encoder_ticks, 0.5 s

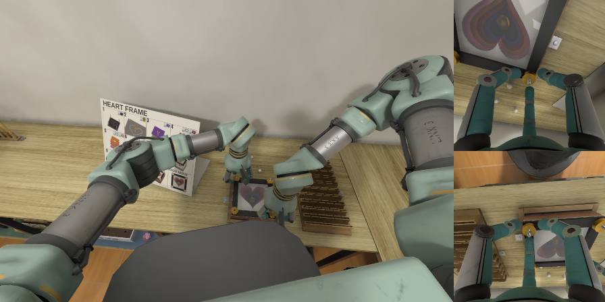R joints 98 37 -142 136 -141 64 -131, 306 -207 70, 0 0 -100, 76 65 0, 34, tips 0 -25 146, 22 13 147, -22 12 147. L joints 69 -6 -88 72 -145 105 168, 466 -117 68, 0 0 -100, -54 84 0, 34, tips 0 25 147, 21 -12 146, -22 -12 147. Torso joints 390. Base. Camera 103 -15 670, 63 -11 -77, -17 -98 0
3162,2467,437,3600,447,2775,561,34,0,-25,146,22,13,147,-22,12,147,2828,1982,1043,2864,402,3243,3956,34,0,25,147,21,-12,146,-22,-12,147,390,0,0,2048

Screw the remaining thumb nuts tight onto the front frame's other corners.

3159,2479,455,3604,454,2793,541,23,0,-20,146,17,10,147,-16,9,146,2831,1982,1043,2867,403,3245,3956,21,0,17,147,16,-10,146,-16,-9,147,386,0,0,2048
